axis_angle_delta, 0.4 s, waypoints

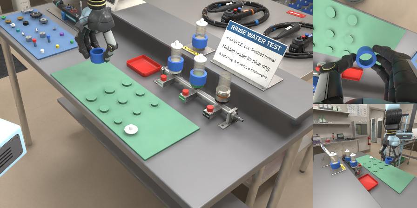R 728 53 980, 1 3 -100, 17 99 3, 52, tips 0 -35 176, 30 29 177, 0 39 179, -30 29 178. Camera -231 -595 1626, 73 32 -60, 42 -91 4

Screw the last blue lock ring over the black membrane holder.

position: 1.1 -15.6 3.6; rotation: -0.01 0.00 1.00 21.1; gripper: 3.7; thumb: 0.0 0.9 -0.2; index: 0.0 0.0 0.0; middle: 0.0 -1.3 -0.2; ring: 0.0 -0.1 0.0
